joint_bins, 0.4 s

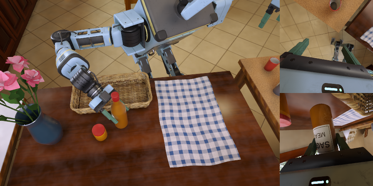R joints 133 115 -89 124 -62 39 -30, 457 -464 124, 78 41 -48, -46 89 0, 59. L joints 35 122 33 113 131 -100 37, 387 364 252, 0 0 -100, 0 -100 0, 110. Torso joints 213. Base. Camera 789 -528 760, -51 24 -83, 44 90 -2

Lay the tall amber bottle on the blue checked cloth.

125 125 140 128 125 137 137 114 128 128 128 128 128 128 128 255 128 128 128 128
